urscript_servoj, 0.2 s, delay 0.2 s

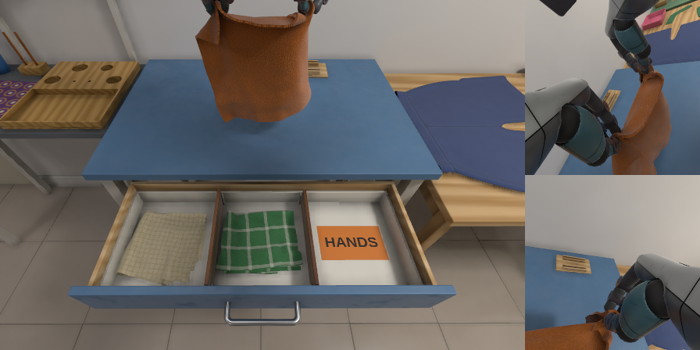R joints 152 29 -105 98 79 -95 101, 785 -83 440, 1 -1 -100, 80 -59 1, 0, tips 21 48 152, 30 69 153, 5 68 153. L joints 150 42 -106 96 107 -55 7, 786 90 438, 0 -1 -100, -71 71 -1, 0, tips 21 -50 151, 31 -71 154, 6 -65 152. Torso joints 379. Base. Head 0 50. Camera 228 0 599, 64 0 -77, 0 -100 0
servoj([2.6451, 0.5114, -1.8353, 1.7150, 1.3807, -1.6498, 1.7578]) # right
rq_move(255) # right
set_thumb([0.021, 0.048, 0.152]) # right
set_index([0.030, 0.069, 0.153]) # right
set_middle([0.005, 0.068, 0.153]) # right
servoj([2.6216, 0.7398, -1.8499, 1.6722, 1.8697, -0.9579, 0.1266]) # left
rq_move(255) # left
set_thumb([0.021, -0.050, 0.151]) # left
set_index([0.031, -0.071, 0.154]) # left
set_middle([0.006, -0.065, 0.152]) # left
set_torso([0.379])
set_base([0.000, 0.000, 0.0000])
set_head([-0.0007, 0.8741])

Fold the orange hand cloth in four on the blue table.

servoj([2.5741, 0.3746, -1.8625, 1.3847, 1.3546, -1.6163, 1.6575]) # right
set_thumb([0.023, 0.061, 0.147]) # right
set_index([0.029, 0.060, 0.150]) # right
set_middle([0.006, 0.065, 0.151]) # right
servoj([2.5271, 0.6006, -1.8245, 1.3486, 1.9461, -0.9913, -0.0712]) # left
set_thumb([0.023, -0.061, 0.147]) # left
set_index([0.030, -0.059, 0.150]) # left
set_middle([0.006, -0.065, 0.151]) # left
set_base([0.000, 0.000, -0.0002])
set_head([-0.0007, 0.8730])
